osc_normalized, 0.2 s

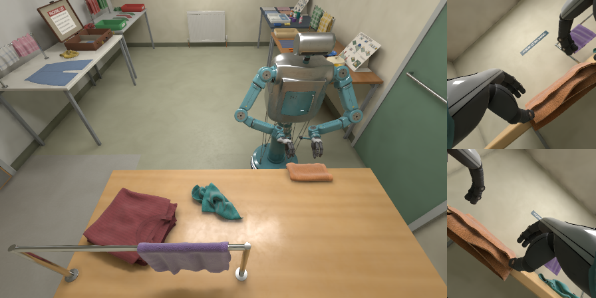R 486 -95 837, 85 11 -52, 51 6 86, 40, tips 15 19 125, 21 74 125, 4 74 125. L 486 71 837, 85 -12 -51, -51 7 -86, 43, tips 15 -18 124, 21 -76 125, 4 -76 125. Base. Camera 1347 -516 1793, -70 0 -72, 1 100 -1

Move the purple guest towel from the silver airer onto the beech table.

[-0.051, -0.006, 0.056, -0.007, 0.045, -0.013, 0.02, -0.001, -0.017, 0.000, 0.000, 0.013, 0.000, 0.000, 0.013, 0.000, -0.048, 0.011, 0.055, -0.003, 0.036, -0.001, -0.03, -0.001, 0.013, 0.000, 0.000, -0.015, 0.000, 0.000, -0.016, 0.000, 0.000, 0.000, 0.000]
